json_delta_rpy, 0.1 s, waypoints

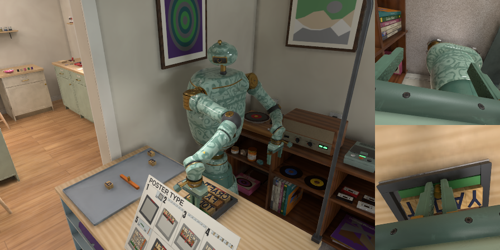R 412 -547 893, 0 0 -100, -100 -8 0, 13. L 331 207 762, 0 0 -100, 0 -100 0, 110. Base. Camera 1102 -1137 1711, -70 57 -42, 65 76 -4

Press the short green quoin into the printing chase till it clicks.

{"right": {"position": {"x": 0.5, "y": -0.1, "z": 2.0}, "rotation": {"roll": 0.1, "pitch": 0.2, "yaw": -0.1}, "grip": 0.25}, "left": {"position": {"x": 0.1, "y": 0.1, "z": -0.4}}, "base": {"forward": -0.2, "left": -0.2, "turn_left": 0.0}}
